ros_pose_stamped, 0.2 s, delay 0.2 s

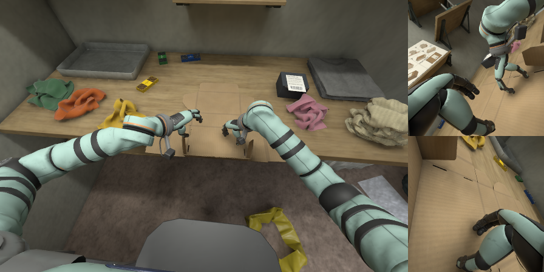R 500 -61 820, -10 -10 -99, 70 70 -14, 53, tips 13 7 104, 17 72 106, 4 72 105. L 455 84 933, 31 -24 -92, -73 56 -39, 52, tips 12 -7 104, 18 -72 105, 3 -72 105. Base. Head 6 49. Camera 123 9 1374, 56 6 -82, 10 -100 -1
right_pose: {position: {x: 0.5003, y: -0.0608, z: 0.8196}, orientation: {x: -0.380, y: -0.922, z: 0.064, w: 0.026}}
right_gripper: {position: 0.0526}
right_thumb: {thumb_x: 0.0128, thumb_y: 0.0067, thumb_z: 0.1044}
right_index: {index_x: 0.0175, index_y: 0.0721, index_z: 0.1055}
right_middle: {middle_x: 0.0037, middle_y: 0.0717, middle_z: 0.1055}
left_pose: {position: {x: 0.4548, y: 0.0836, z: 0.9334}, orientation: {x: -0.436, y: 0.878, z: -0.181, w: 0.085}}
left_gripper: {position: 0.0523}
left_thumb: {thumb_x: 0.0124, thumb_y: -0.0070, thumb_z: 0.1039}
left_index: {index_x: 0.0180, index_y: -0.0719, index_z: 0.1055}
left_middle: {middle_x: 0.0035, middle_y: -0.0719, middle_z: 0.1054}
base: {forward: 0.0000, left: 0.0000, turn_left: 0.000}
head: {pan: 0.099, tilt: 0.861}

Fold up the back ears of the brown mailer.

right_pose: {position: {x: 0.4993, y: -0.0622, z: 0.8125}, orientation: {x: -0.380, y: -0.921, z: 0.074, w: 0.031}}
right_gripper: {position: 0.0542}
right_thumb: {thumb_x: 0.0131, thumb_y: 0.0067, thumb_z: 0.1045}
right_index: {index_x: 0.0179, index_y: 0.0734, index_z: 0.1054}
right_middle: {middle_x: 0.0035, middle_y: 0.0743, middle_z: 0.1068}
left_pose: {position: {x: 0.5170, y: 0.1395, z: 0.9334}, orientation: {x: -0.343, y: 0.889, z: -0.284, w: 0.105}}
left_gripper: {position: 0.0526}
left_thumb: {thumb_x: 0.0125, thumb_y: -0.0070, thumb_z: 0.1049}
left_index: {index_x: 0.0180, index_y: -0.0718, index_z: 0.1055}
left_middle: {middle_x: 0.0035, middle_y: -0.0717, middle_z: 0.1054}
base: {forward: -0.0001, left: 0.0000, turn_left: 0.000}
head: {pan: 0.101, tilt: 0.859}
